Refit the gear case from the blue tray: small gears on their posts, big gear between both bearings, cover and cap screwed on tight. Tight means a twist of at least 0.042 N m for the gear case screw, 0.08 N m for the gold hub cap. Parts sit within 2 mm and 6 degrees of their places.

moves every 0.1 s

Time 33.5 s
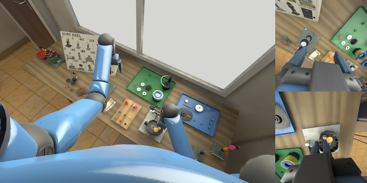C561 R536702303501600500448500414016e560650226 L460671384500600500599500488094e454631307

R457513500500522501500
R471517500500514501500
R486520501
R495518500
R499512500
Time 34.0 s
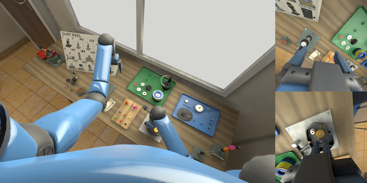C561 R525711303500600500435500424016e560650231 L460671384500600500599500488094e454631307

R500505500
hold
hold
R500500499
hold
hold
R500500500
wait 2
R500501500
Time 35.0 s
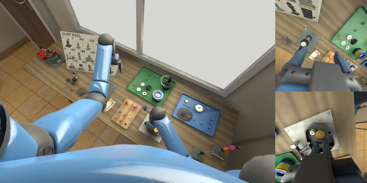C561 R525711303500600500435500424016e560650231 L460671384500600500599500488094e454631307

R499502501500501500500
R499503501
R500504500
R500504499
R500503498501499500500
